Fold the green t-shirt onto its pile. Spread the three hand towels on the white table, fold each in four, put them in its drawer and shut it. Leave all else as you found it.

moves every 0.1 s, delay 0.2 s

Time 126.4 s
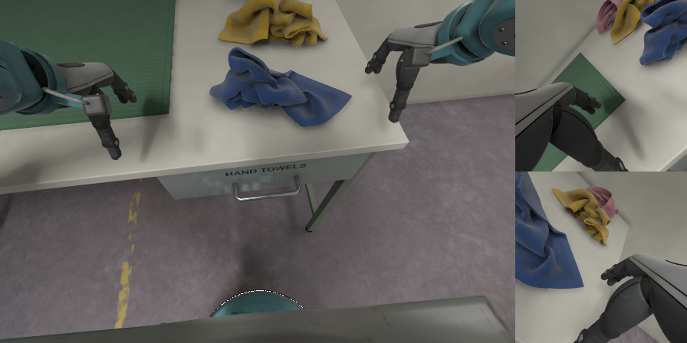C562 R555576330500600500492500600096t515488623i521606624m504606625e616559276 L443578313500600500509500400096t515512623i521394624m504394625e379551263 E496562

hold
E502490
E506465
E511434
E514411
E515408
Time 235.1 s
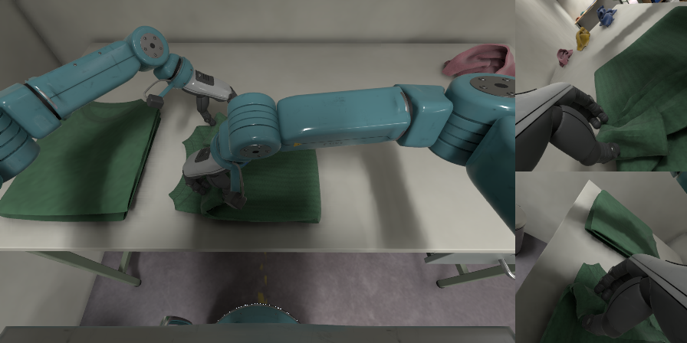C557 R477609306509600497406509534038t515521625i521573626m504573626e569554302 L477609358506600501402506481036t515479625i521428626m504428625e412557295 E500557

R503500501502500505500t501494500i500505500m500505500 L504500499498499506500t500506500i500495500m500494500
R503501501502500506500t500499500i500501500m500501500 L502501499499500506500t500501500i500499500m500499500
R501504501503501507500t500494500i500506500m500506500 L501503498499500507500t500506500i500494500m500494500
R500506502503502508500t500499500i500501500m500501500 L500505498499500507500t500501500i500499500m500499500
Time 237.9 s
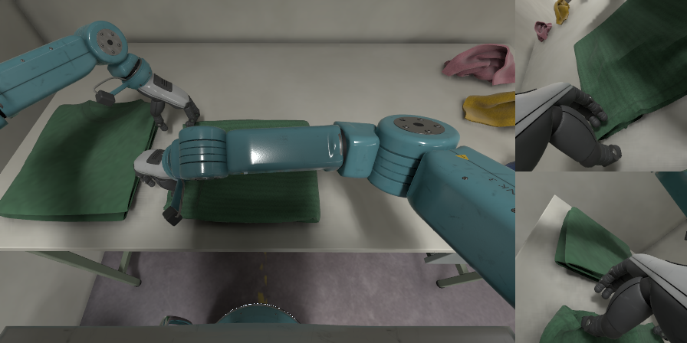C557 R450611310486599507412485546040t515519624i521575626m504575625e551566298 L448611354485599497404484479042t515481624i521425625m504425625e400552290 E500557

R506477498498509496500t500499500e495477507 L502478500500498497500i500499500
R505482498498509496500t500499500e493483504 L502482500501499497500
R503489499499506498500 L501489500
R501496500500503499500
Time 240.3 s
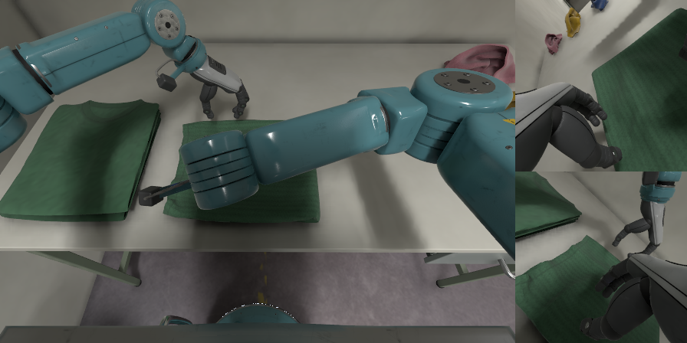C557 R482601307493600498494502600046t515516624i521577626m504578625e558552303 L480601354487599501404488476046t515484624i521423625m504423625e415548299 E500557

R524503499497515500500e510488502 L527503500
R524502499498515500500e509488501 L526503500
R524503498498515500500e510487501 L526503500501500501500
R524502498498515500500t500499500i500501500e510487501 L526503500t500501500
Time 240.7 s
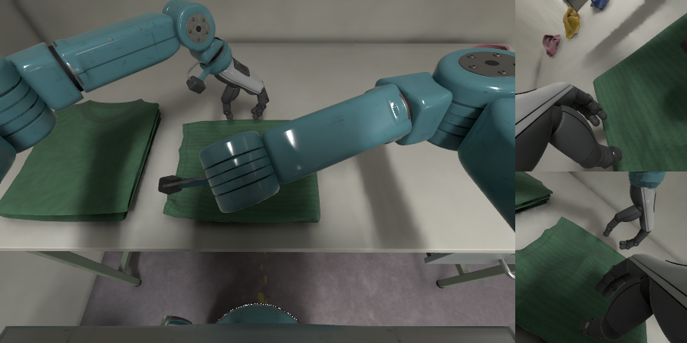C557 R492602306491600496516505599046t515516624i521577626m504578625e562547303 L492602355486599502404487475047t515484624i521422625m504422625e423548301 E500557

R524503499497515500500e511486501 L526503501
R523503499497515500500e510488500 L525502501
R523503499498515500500e511493499 L524502500501500501500
R522502498498515500500m500501500e511494499 L524503500
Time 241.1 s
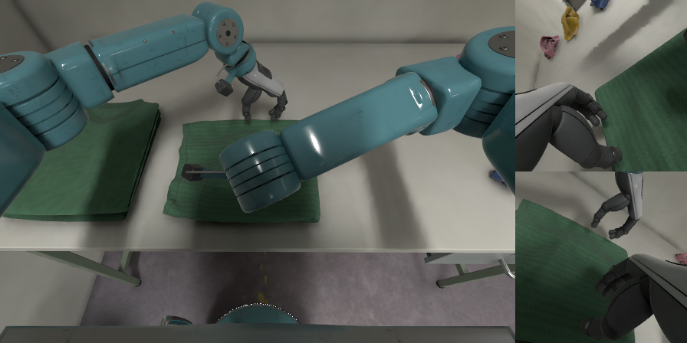C557 R502603305490599495538508592047t515516624i521578626m504578625e566541304 L502603355485599502404486475047t515484624i521422625m504422625e433548303 E500557

R522502499498515500500e510491499 L524503500501500501500
R521502499498515500500e508487499 L523502500
R519502499498515500500e508486499 L521502501
R518502499497515500500t500499500e506487498 L520502501501500501500t500501500i500499500m500499500
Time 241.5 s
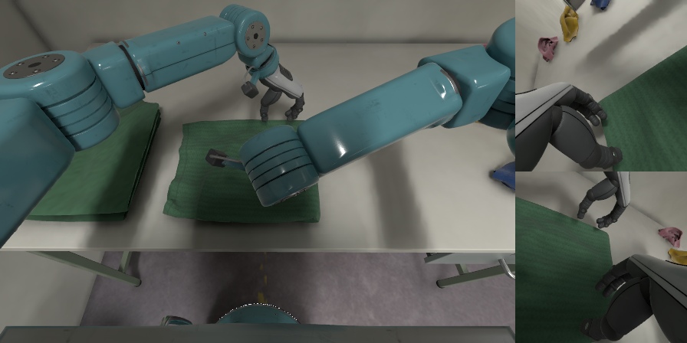C557 R512604305488599495557511581048t515516624i521578626m504578625e571538303 L513604355484599503404485475048t515484624i521422625m504422625e444548303 E500557

R518502499497515500500e507486498 L519502500
R517502499498515500500e505487498 L518502500
R515502499498515500500e508493499 L517502500501500500500
R514502499498515500500i500501500 L516502500501500501500
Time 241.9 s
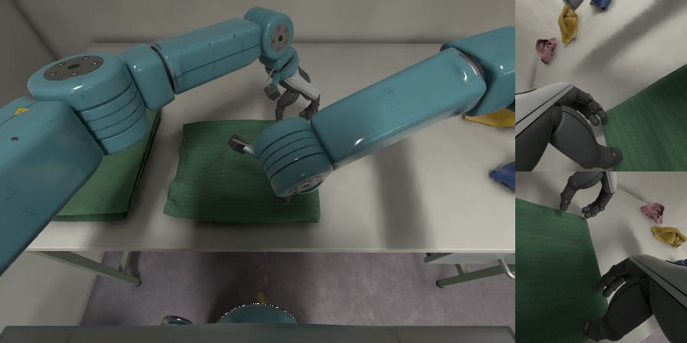C557 R520605304487599494574514566048t515515624i521578626m504579625e574532303 L521605355482598504404484475049t515485624i521422625m504421625e455548301 E500557

R513502499498515500500 L514502501
R512501499498514500500 L513500501501500501500
R510501499497515500500 L510501500
R507501499498514500500 L508501499
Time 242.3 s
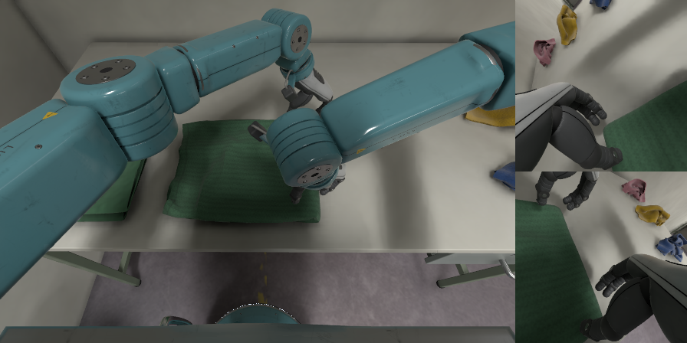C557 R526605304485599495586516548049t515515624i521579626m504579625e578531302 L528605355481598504405483475049t515485624i521421625m504421625e464547299 E500557

R504501500499509500500 L505501500
hold
hold
hold
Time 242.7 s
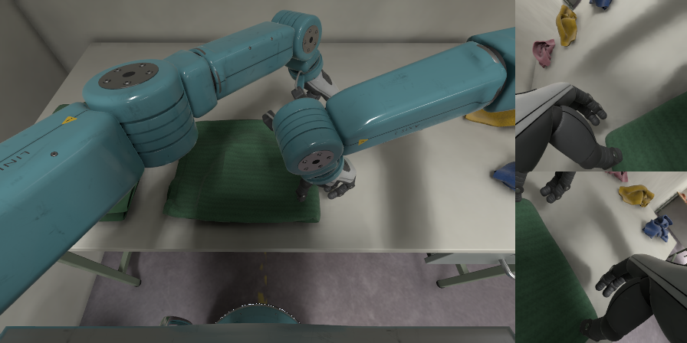C557 R529606303484599495593517531049t515515624i521579626m504579625e580532301 L531606355481598505405483475049t515485624i521421625m504421625e470547297 E500557

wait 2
R500503500 L500504500
R501507500 L500507500
R502511500 L500510500
R502512501 L500512501
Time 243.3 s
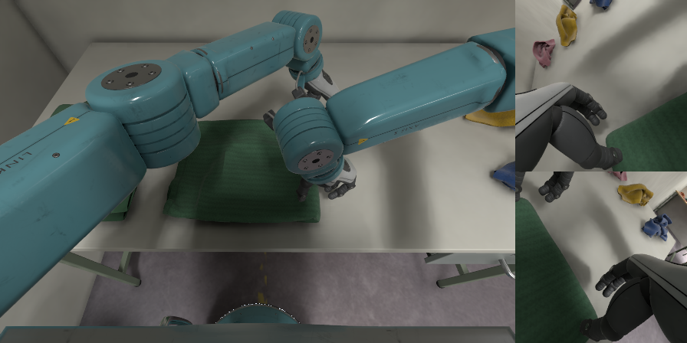C557 R529606304484599495594517530049t515515624i521579626m504579625e580533302 L531606356481598505405483475049t515485624i521421625m504421625e470547297 E500557

R502513501 L500514500
R502514500 L501514500e511504492
R501513500 L500513500e510503492
R501512500 L500511500501500500500e507503495
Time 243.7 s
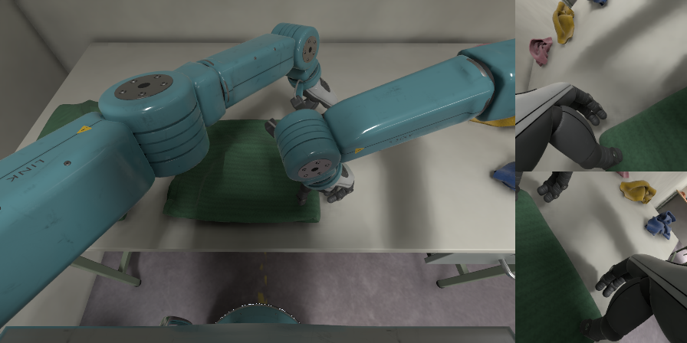C557 R530611304484599495594517530049t515515624i521579626m504579625e580536302 L531611355481598505405483475049t515485624i521421625m504421625e473549295 E500557

R501510500 L499510499e503503497
R501507500 L499508499e501503498
R501504501 Le500502499
hold
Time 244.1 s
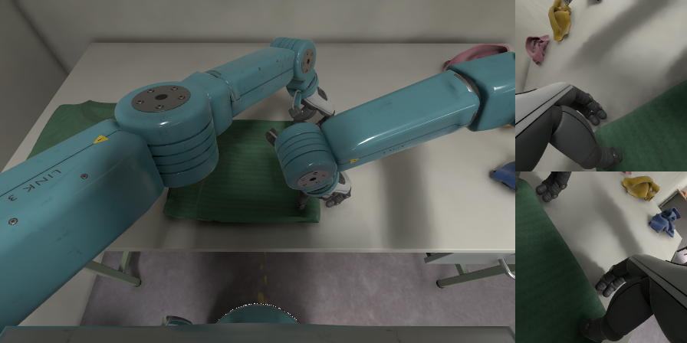C557 R530616304484599495594517530049t515515624i521579626m504579625e580539302 L531616356481598506405483475049t515485624i521421625m504421625e476551293 E500557

hold
Lt501501500
Rt501500500
hold
Rt500503500i500498500m500499500 Lt500497500i500502500m500501500
R499500499t500507500i500495500m500498500 L500501500t500493500i500504500m500502500
Rt500501500i500499500m500499500 Lt500499500i500501500m500501500
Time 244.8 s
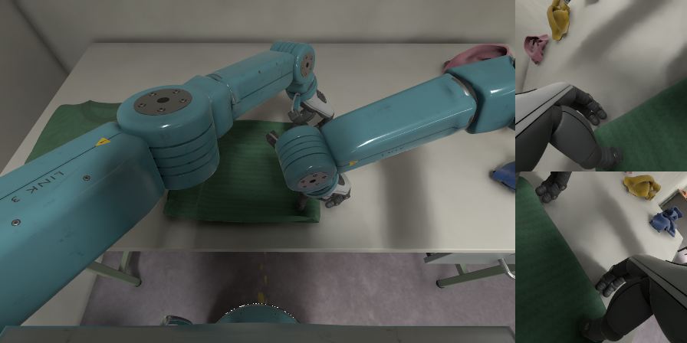C557 R531618304484599495594517530049t515514624i521579626m504579625e580539302 L531617355481598506405483475050t515486624i521421625m504421625e476551293 E500557

R499501500t501509499i500494499m500497500 L500501500t501492499i500505499m500504499
R499501500t500501500i500497500m500498500 L499501501t501485497i499510498m500506499
Rt500504500i500496500 Lt502476494i499516497m500509498
R499500499t500512498i500492499m500495499 Lt502478494i499514497m500509498
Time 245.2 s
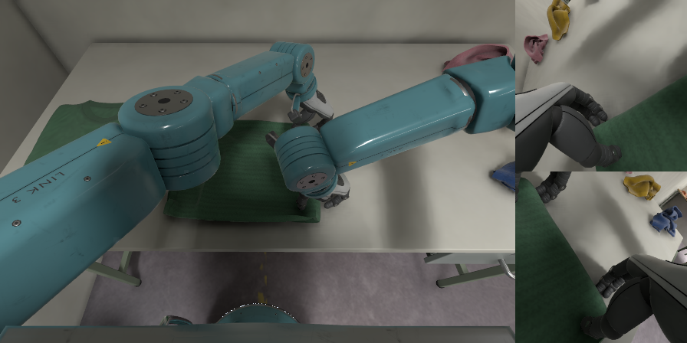C557 R530618304484599495594517530040t516520624i521574625m504576625e580540302 L531618356481598506405483475040t515480624i521426625m504424625e477551293 E500557

Rt502525494i499484496m500491498 L499500500t499508502i501496502m500501501e497500502
R499501500t503531490i499480494m500488497 L499501500t499504502i501498501m500500501e496501503
R499501500t502522492i499485495m500490498 Lt500495499i500505499m500502500e495501503
R499501499t501513495i500490497m500493499 L499501500t501485496i499511497m500505499
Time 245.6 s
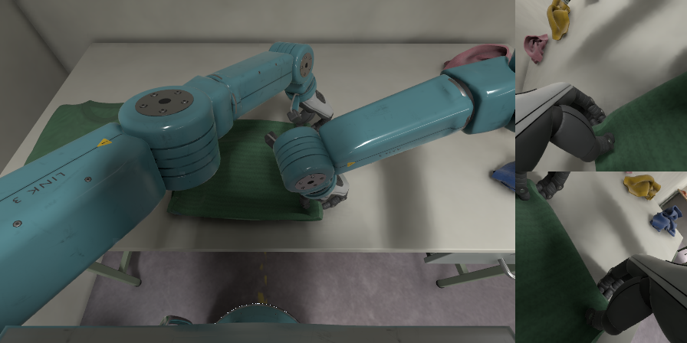C557 R530618304484599495594517530015t516535621i521562623m504569624e579540302 L530618356481598506405483475020t516467622i521434624m504431624e477552293 E500557

R499501499t500508497i500492498 Lm500505499
R499501500t500508498i500491498 L498501500t501487496i500509498m500506499
R499501500t500506498i500492498m500498500
R498501500t500508498i500491498m500497500 Lt502484494i500512496m501506498
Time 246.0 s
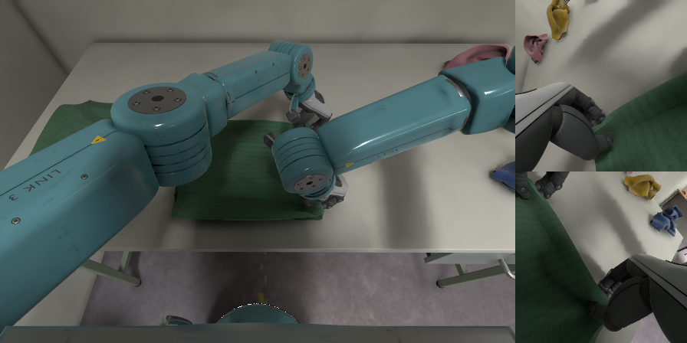C557 R529618304484599495594517530006t517540620i521560623m504562623e579540302 L530618356481598506405483475009t516461621i520440623m504435624e474552294 E500557

Rt500508498 L499501500t502485494i499511496
R499501499t501515495i499487496m501494499 L498502500t503481492i499514495m500506498
hold
R498502500t501520491i499483494m500492498 Lt503479491i500516494m500507498
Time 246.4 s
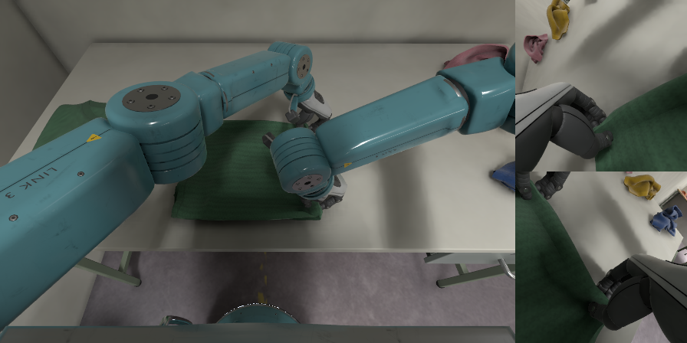C557 R529618304484599495594517530006t517540621i521559624m504562624e578540302 L530618355481598506405483475005t515460621i521441623m505438623e472552295 E500557

Rt501521491i499482493m500492497 L498502501t503478490i499517494
R499502500t502522490i499481493m500492497 Lm501508498
Rt502524489i498481492m500491496 Lt503477489i499518493
Ri497480492 Lm500508497
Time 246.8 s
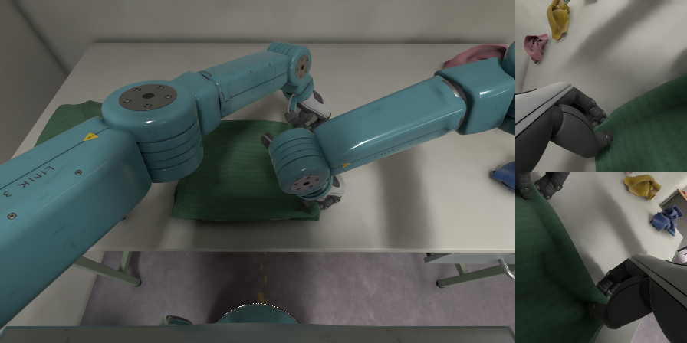C557 R528618303484599495594517530004t517540622i522558625m504559624e578540302 L529618356481598506405483475004t515459622i521441624m504439624e471552295 E500557

Rt501525488 Lt504476489i499518492m500509496
L499502500
Ri502479491m501491496 L499502500500500501500
Li499518492
